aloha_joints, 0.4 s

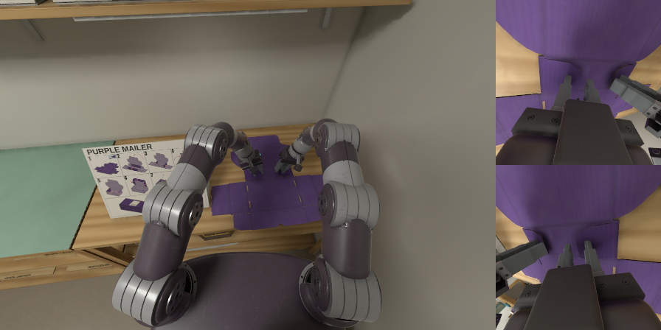R joints 6 57 14 68 31 48 -35, 559 -153 31, 0 39 -92, 12 -92 -38, 25. L joints -18 57 13 69 35 37 -2, 546 -46 31, 4 -37 -93, 12 -92 37, 28. Torso joints 708. Base. Head 0 52. Camera 19 -1 757, 61 0 -79, 0 -100 0
[-0.311, 0.991, 0.227, 1.208, 0.605, 0.638, -0.040, 0.29, 0.099, 0.989, 0.240, 1.191, 0.542, 0.839, -0.611, 0.27, 0.708, 0.000, 0.000, 0.000, 0.001, 0.908]

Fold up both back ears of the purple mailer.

[-0.365, 0.940, 0.136, 1.223, 0.207, 0.770, 0.349, 0.43, 0.039, 0.870, 0.202, 1.259, 0.238, 0.818, -0.326, 0.44, 0.708, 0.000, 0.000, 0.000, 0.001, 0.908]
